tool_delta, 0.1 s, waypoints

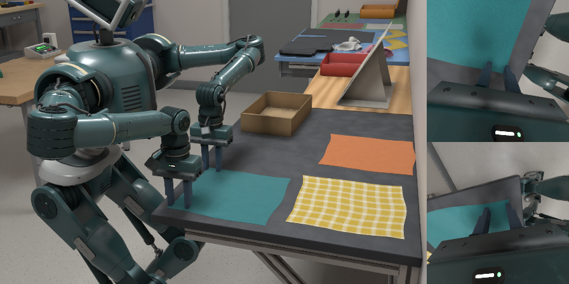R -103 565 1024, 0 100 0, -93 0 36, 34. L -23 565 1224, 0 100 0, -93 0 37, 27. Base. Camera 1358, -1 37 93, 100 4 0

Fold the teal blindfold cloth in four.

R500497501499500499489 L500495502500499500490 B500500500
